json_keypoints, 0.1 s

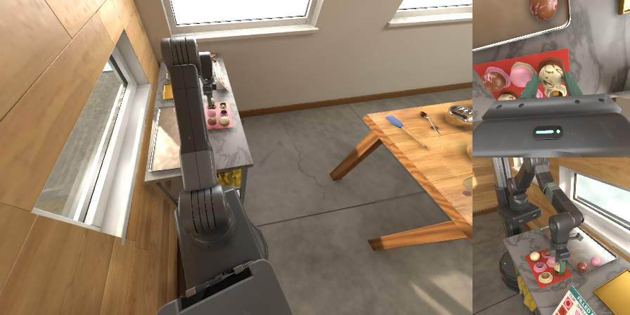R 736 -194 68, 0 0 -100, 94 -35 0, 50. Base. Camera -101 -27 692, 52 -21 -83, -37 -93 0
{"arm": {"points": [736.4, -193.7, 187.9, 703.1, -181.6, 68.0, 768.7, -205.9, 67.7]}, "base": [0.0, 0.0, 0.000]}

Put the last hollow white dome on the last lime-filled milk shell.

{"arm": {"points": [736.2, -193.9, 173.8, 704.0, -182.1, 53.9, 767.8, -205.7, 53.8]}, "base": [0.0, -0.1, 0.000]}
